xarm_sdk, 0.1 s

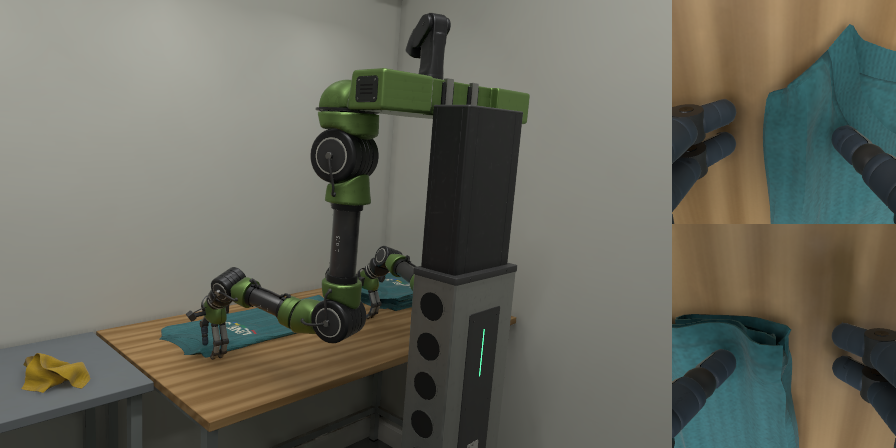R 507 -311 829, 15 1 -99, -99 -8 -15, 61, tips 0 -40 146, 12 38 147, -12 39 147. L 508 301 827, 15 -1 -99, 98 -9 15, 61, tips 0 40 145, 12 -38 147, -12 -38 147. Base. Camera -837 1094 1449, 72 -67 -16, -67 -74 5
right.set_servo_cartesian([507.1, -311.4, 828.7, -171.4, -0.1, -85.3])
right.set_gripper_position(411)
right.move_thumb(0.0, -39.7, 145.6)
right.move_index(11.5, 38.1, 146.7)
right.move_middle(-11.5, 38.6, 146.8)
left.set_servo_cartesian([508.0, 300.8, 827.5, 171.4, 0.1, 84.9])
left.set_gripper_position(409)
left.move_thumb(0.0, 39.6, 145.4)
left.move_index(11.5, -38.1, 146.6)
left.move_middle(-11.5, -38.4, 146.7)
base.move(0.0, 0.0, 0.0)

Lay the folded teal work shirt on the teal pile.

right.set_servo_cartesian([502.4, -311.3, 828.9, -173.1, 0.0, -85.3])
right.move_thumb(0.0, -40.3, 145.7)
right.move_index(11.5, 38.9, 146.6)
right.move_middle(-11.5, 38.9, 146.8)
left.set_servo_cartesian([502.6, 300.6, 827.8, 173.1, 0.1, 84.9])
left.set_gripper_position(407)
left.move_thumb(0.0, 39.4, 145.4)
left.move_index(11.5, -38.2, 146.6)
left.move_middle(-11.5, -38.8, 146.7)
base.move(0.1, -0.1, 0.0)
